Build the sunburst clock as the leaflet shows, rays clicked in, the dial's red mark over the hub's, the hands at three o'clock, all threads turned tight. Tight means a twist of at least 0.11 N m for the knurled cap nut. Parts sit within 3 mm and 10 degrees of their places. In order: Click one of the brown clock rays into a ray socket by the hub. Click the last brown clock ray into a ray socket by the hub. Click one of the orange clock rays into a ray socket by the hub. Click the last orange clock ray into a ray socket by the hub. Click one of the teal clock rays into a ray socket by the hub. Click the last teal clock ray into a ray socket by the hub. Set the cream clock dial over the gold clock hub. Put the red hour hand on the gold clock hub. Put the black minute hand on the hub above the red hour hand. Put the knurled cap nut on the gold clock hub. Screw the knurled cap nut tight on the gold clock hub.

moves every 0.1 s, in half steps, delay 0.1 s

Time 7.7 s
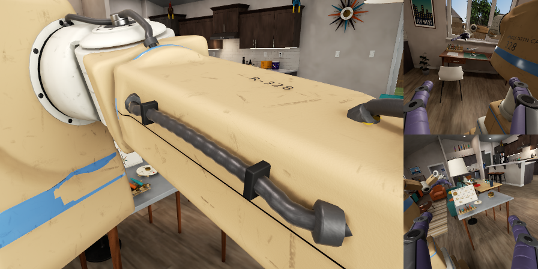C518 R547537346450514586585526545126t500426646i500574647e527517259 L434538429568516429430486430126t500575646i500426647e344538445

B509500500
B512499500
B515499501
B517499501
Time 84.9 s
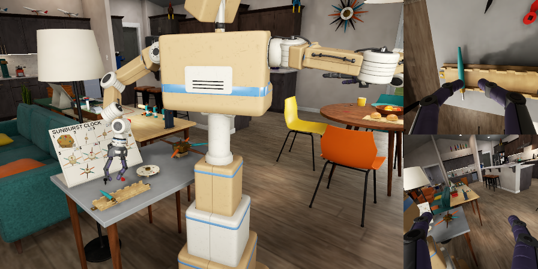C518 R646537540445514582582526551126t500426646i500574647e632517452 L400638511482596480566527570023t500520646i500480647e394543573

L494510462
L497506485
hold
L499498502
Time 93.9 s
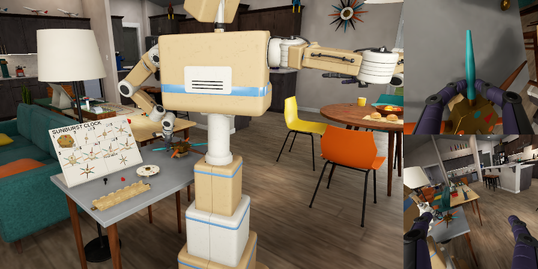C518 R645536540445514582582526551126t500426646i500574647e632517452 L445644627484586548476450583008t500513645i500489646e407546599

L500496500
L496498499
L496498499t500464476i500549456
hold
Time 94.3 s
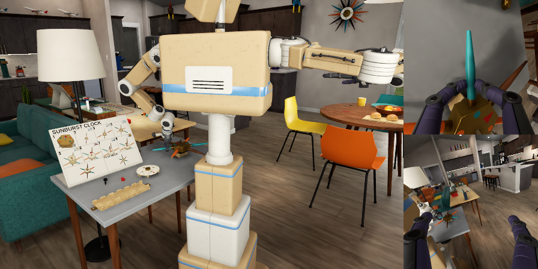C518 R646537540445514582582527551126t500426646i500574647e632517452 L445644627486586548475450583008t500513645i500489646e406546599

L496498499
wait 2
Le493504487
Le489512469
L497498498e488516457
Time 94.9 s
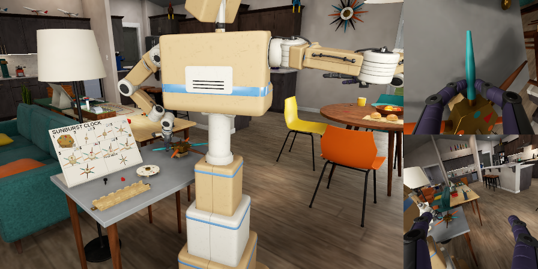C518 R646537540445514582582527551126t500426646i500574647e632517452 L445644627486587548475450583008t500513645i500489646e405547596

Le488518454
Le488520450
Le492520448
Le496522443
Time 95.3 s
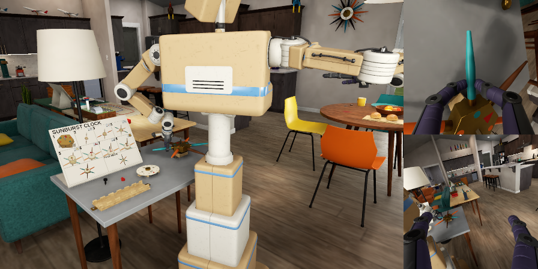C518 R646537540445514582582527551126t500426646i500574647e632517452 L445644627486587548475450583008t500513645i500489646e403551586

Le500526439
Le504528437
L498498499e509528433
Le517530430
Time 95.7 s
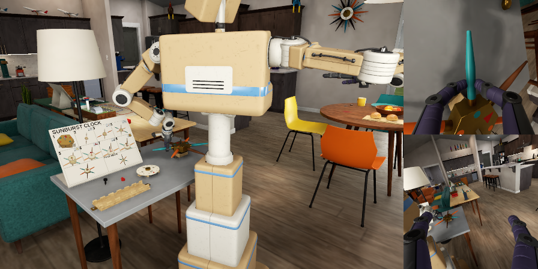C518 R646537540445514582582527551126t500426646i500574647e632517452 L445644627486587548475450583008t500513645i500489646e404557572

L498498499501500498500e524530425
Le534532425
Le543532427
Lt500470482i500543467e548530433
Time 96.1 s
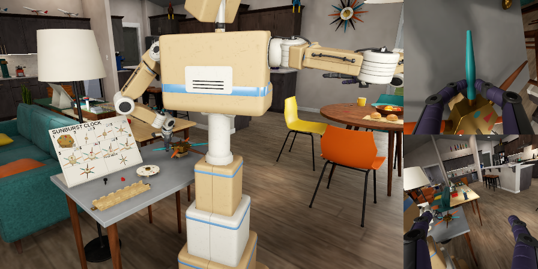C518 R646537540445514582582527551126t500426646i500574647e632517452 L445644627486587548475450583008t500513645i500489646e411564556

Lt500488495i500519491
L500498500t500501500i500499500
Lt500503500i500497500
L500498500500500500500t500504500i500496500
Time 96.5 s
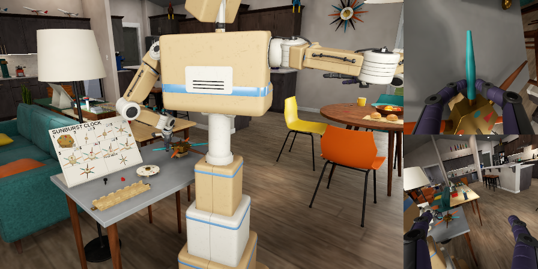C518 R646537540445514582582527551126t500426646i500574647e632517452 L445644627486586548475450583012t500515645i500487647e415566552

Lt500509500i500490500
L497498500t500509501
L497492495t500504501i500494500
L499482489
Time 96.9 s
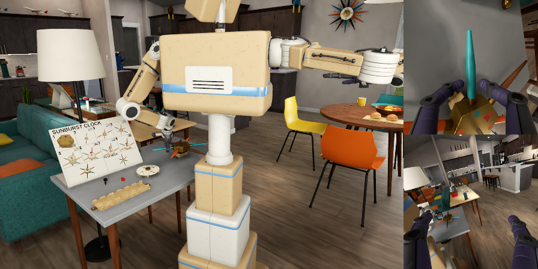C518 R646537540445514582582527551126t500426646i500574647e632517452 L445644627486586548475450583030t500524646i500478647e414566551

L499464479
L498446468
L492430453
L485422445e480472467
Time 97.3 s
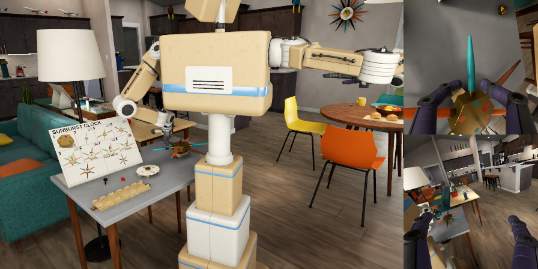C518 R646537540445514582582527551126t500426646i500574647e632517452 L444632619486586548475450583030t500524646i500477647e408561549

L481428447
L482440452
L485460468
L488476480e521500458
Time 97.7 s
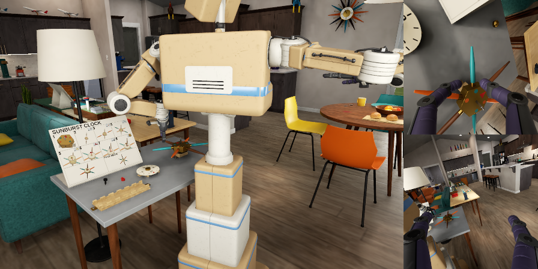C518 R646537540445514582582527551126t500426646i500574647e632517452 L442620610487587548475450583030t500524646i500477647e409557539

L491490493e515500474
Le509502489
hold
hold
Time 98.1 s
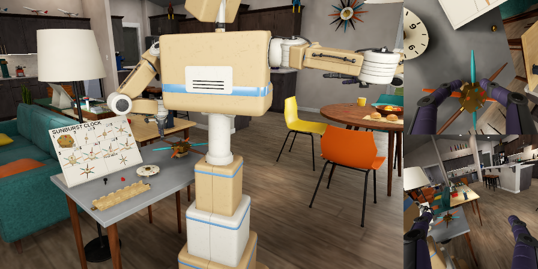C518 R646537540445514582582527551126t500426646i500574647e632517452 L441618608486586548475450583030t500524646i500477647e411557536

L497498500
hold
Lt500502501i500498501
Lt500513503i500487503
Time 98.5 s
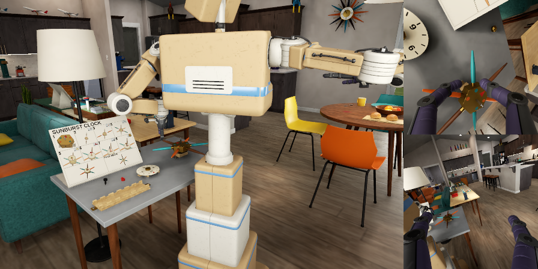C518 R646537540445514582582527551126t500426646i500574647e632517452 L441618608486586548475450583030t500524646i500477647e411557535

Lt500531504i500469504
Lt500539501i500457500
Lt500535497i500462497
Lt500523495
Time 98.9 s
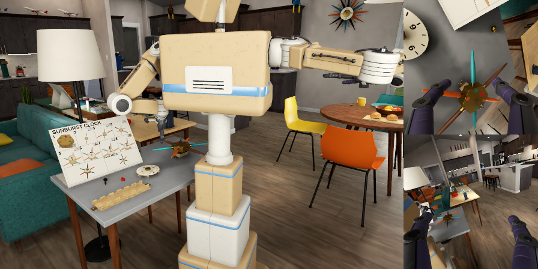C518 R646537540445514582582527551126t500426646i500574647e632517452 L441618608486586548475450583100t500559650i500442651e411557535

Li500490497
hold
Lt500501500
L497502498t500489500i500510499
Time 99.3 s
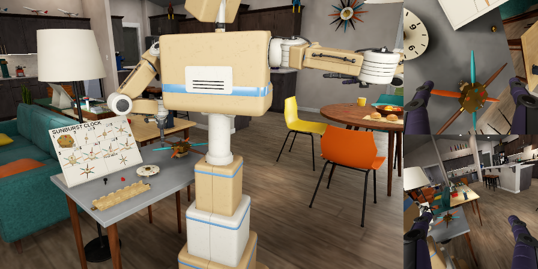C518 R646537540445514582582527551126t500426646i500574647e632517452 L441618608486586548475450583126t500575646i500427647e411557535

L493504489t500487500i500511500
L486514476t500489499i500511499
L477530459t500492500i500511500
L471544446497492495500t500494500i500511500
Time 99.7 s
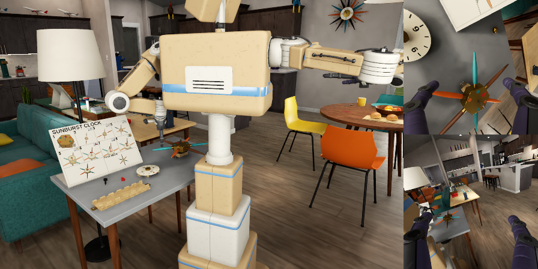C518 R646537540445514582582527551126t500426646i500574647e632517452 L438621603485586548475449583103t500561646i500441647e404550537

L471548444491476483500t500494500i500512500
L476542450484462475500t500494500i500511500
L478534460480452471500t500493500i500512495
L481526470477448471500t500493500i500512490
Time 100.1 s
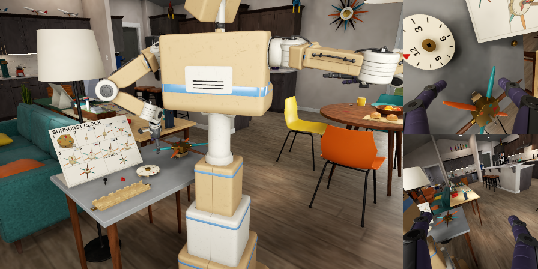C518 R646537540445514582582526551126t500426646i500574647e632517452 L433631591489592537448463577081t500553646i500455646e392538548

L482524471477446474500t500492500i500513485
L482526471476444476500t500492497i500511489e478454605
L484528469472440478500t500492493i500503493e490464609
L480528467469438481500t500492490i500503497e500476594
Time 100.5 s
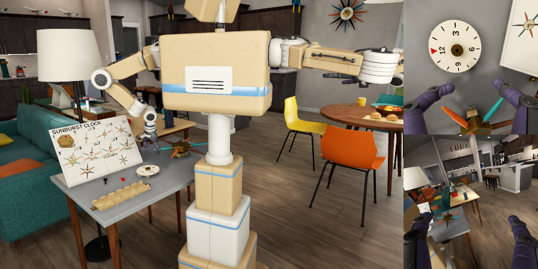C518 R646537540445514582582526551126t500426646i500574647e632517452 L429638584495598517416487552056t500542643i500470631e387529569

L478528467473446486500t500488487i500502499e506490561
L481528470479458491500t500489490e506504525
L489526479487474494500t500491499i500509497
L496524486t500506505i500501500
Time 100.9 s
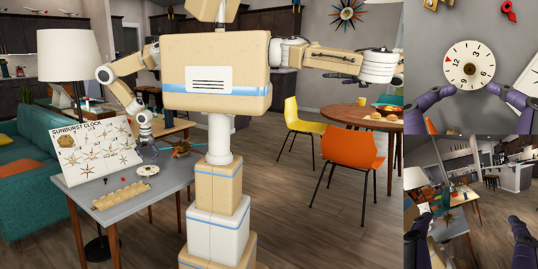C518 R646537540445514582582527551126t500426646i500574647e632517452 L426643578499600501403499525042t500530631i500472630e388529575

L498514493t500503501
Lt500500496
Lt500496495
Lt500497497
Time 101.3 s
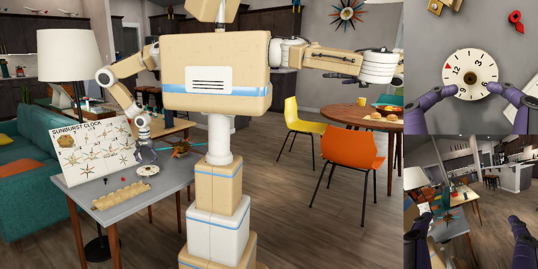C518 R646537540445514582582527551126t500426646i500574647e632517452 L425646576500600500403500523041t500530631i500473630e388531574

Lt500493497i500513495
Lt500499500i500499501
L500498503i500497501
L499498504
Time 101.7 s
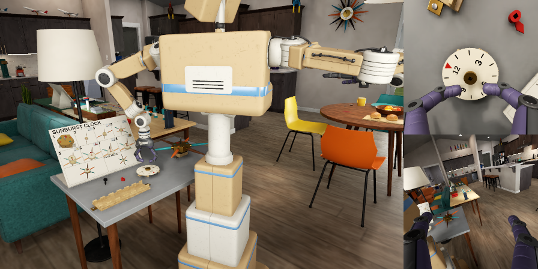C518 R646537540445514582582527551126t500426646i500574647e632517452 L425646577500600500403500523038t500528630i500474630e388531574

hold
hold
hold
L500504500
L500512500
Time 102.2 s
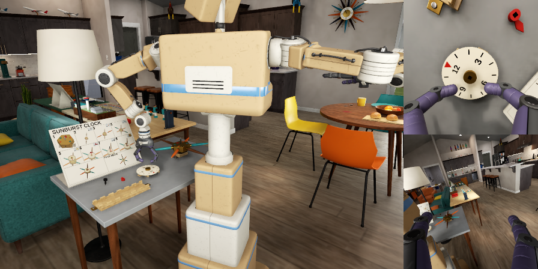C518 R646537540445514582582527551126t500426646i500574647e632517452 L425647577500600500403500523040t500529630i500472630e388531574

L502522501
L503530500
L500534500
L498534499
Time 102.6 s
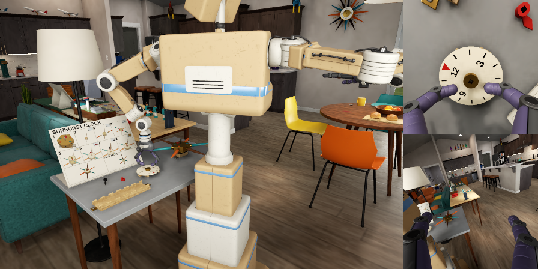C518 R646537540445514582582527551126t500426646i500574647e632517452 L426654577500600500403500523040t500529630i500472630e390537570

L500524500
L500514500
hold
hold
